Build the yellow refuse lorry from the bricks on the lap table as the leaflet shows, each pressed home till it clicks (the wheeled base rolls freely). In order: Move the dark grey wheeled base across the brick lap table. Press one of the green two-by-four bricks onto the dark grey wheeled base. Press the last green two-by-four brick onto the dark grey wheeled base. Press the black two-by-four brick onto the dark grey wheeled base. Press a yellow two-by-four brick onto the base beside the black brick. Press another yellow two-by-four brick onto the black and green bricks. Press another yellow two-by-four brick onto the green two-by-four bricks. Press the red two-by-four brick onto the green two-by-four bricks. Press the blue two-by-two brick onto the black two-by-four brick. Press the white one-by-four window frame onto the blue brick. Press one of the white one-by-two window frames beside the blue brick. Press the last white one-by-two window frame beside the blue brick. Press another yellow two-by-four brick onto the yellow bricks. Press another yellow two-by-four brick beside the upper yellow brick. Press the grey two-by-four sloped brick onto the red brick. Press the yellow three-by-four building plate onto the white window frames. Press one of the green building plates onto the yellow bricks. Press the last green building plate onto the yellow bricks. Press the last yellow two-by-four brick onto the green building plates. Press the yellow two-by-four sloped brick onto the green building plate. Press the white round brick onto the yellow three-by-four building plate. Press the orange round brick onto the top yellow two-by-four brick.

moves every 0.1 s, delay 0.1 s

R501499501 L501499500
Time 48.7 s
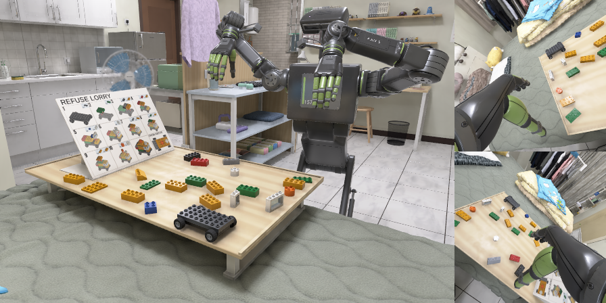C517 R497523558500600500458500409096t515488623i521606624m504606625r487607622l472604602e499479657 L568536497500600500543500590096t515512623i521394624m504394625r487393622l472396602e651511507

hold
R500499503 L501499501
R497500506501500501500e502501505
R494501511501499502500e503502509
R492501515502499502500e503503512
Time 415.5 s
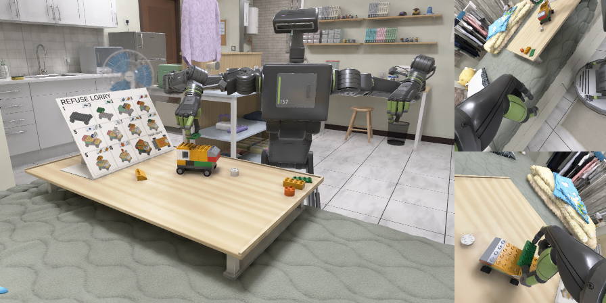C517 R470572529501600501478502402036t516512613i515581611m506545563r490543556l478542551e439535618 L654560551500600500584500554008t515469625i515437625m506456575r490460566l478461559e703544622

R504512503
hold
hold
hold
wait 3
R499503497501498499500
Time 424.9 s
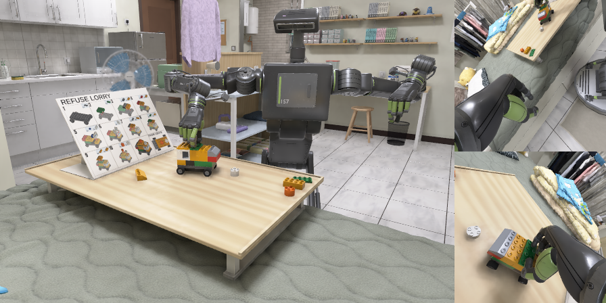C517 R471582530500600498480498402016t517526604i517570606m506544574r490540566l478539560e439534622 L654560551500600500584500554008t515469625i515437625m506456575r490460566l478461559e703544621

R499519503509500498500t500497502i500499501m500500499r500500499l501500499
R499519503509500498500t500502500i501496500m500500497r500500497l501500497
Rt500506499i501493500
R500518505m500500497r500500497l501500497
Ri500498503m500500497r500500497l501500497
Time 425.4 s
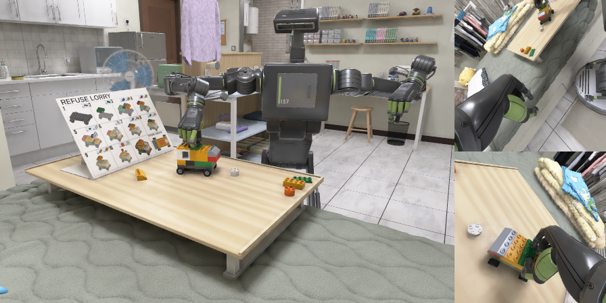C517 R470583530501600506480506402011t517528603i518565603m506544571r490540564l479539557e439536618 L654560551500600500584500554008t515469625i515437625m506456575r490460566l478461559e703544621

Rt500500502i499501504m500500497r500500497
Rt500498502i499500504m500500497r500500497l500500498
R500516504505500499500i499501504m500500497l500501498
Rt500497502m500501498r500501499l500501499
Rt500496502i499502504m500501500r499502500l500501500
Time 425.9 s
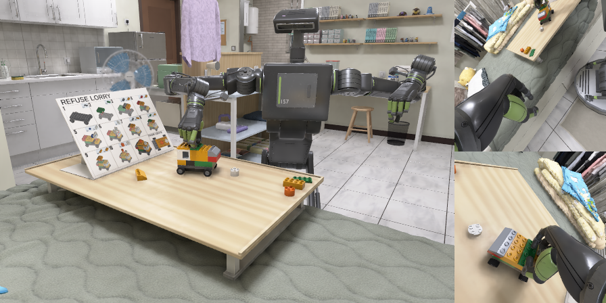C517 R471583530501600506480506402010t517529604i518564603m506544567r491540560l479540554e439536618 L654560551500600500584500554008t515469625i515437625m506456575r490460566l478461559e703544621

Rm500500502r499501501l500500502
R500517505i499503505m500499503r500500502
Rm500499504r500500503l500499502
R500518505l500499502
R500519505t500495503i499506505m500500502r500500502l500500502
Rt500496503i499503505m500500502
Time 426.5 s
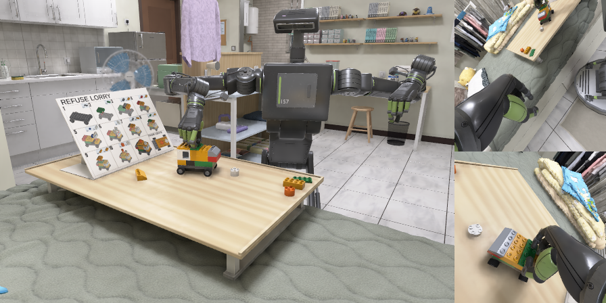C517 R471583530501600506480506402010t517529604i518564603m506543570r490541562l478539556e439536618 L654560551500600500584500554008t515469625i515437625m506456575r490460566l478461559e703544621

Rt500495503i499506505r500500501l501500501
R499519505r500500501
hold
Rr500500501l500500501
Rm500500501
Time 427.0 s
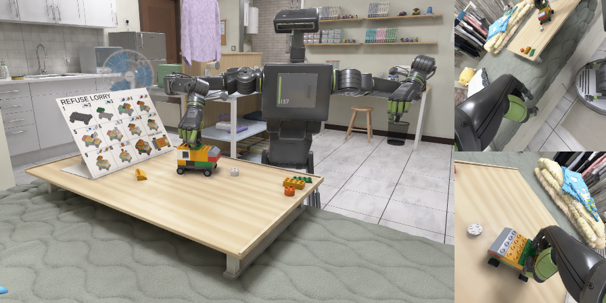C517 R470583530501600506480506402010t517529604i518565603m506543572r490540564l479539558e439536619 L654560551500600500584500554008t515469625i515437625m506456575r490460566l478461559e703544621

hold
hold
R499512504503500500500
R499506502502500500500
R499503501501500500500
